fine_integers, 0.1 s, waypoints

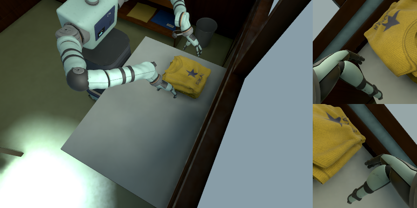R 626 -159 85, 2 5 -100, 99 10 2, 81, tips 12 -10 103, 18 89 104, 3 89 106. L 629 172 81, 5 -6 -100, -100 7 -5, 81, tips 13 10 103, 17 -89 104, 3 -89 105. Base. Camera 791 -589 912, -20 38 -91, 88 48 1
62614,-15859,8479,-20875,-23187,-813,8060,1245,-999,10339,1795,8855,10444,336,8894,10565,62851,17206,8051,21412,-22887,1156,8060,1286,1022,10332,1746,-8926,10416,307,-8895,10518,0,0,0

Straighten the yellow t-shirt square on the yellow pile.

64567,-14221,5979,-21826,-22066,-636,8060,1246,-1028,10355,1792,8925,10447,340,8914,10562,65367,15732,5551,22030,-22029,855,8060,1291,1036,10365,1742,-8947,10413,309,-8916,10515,1,4,0
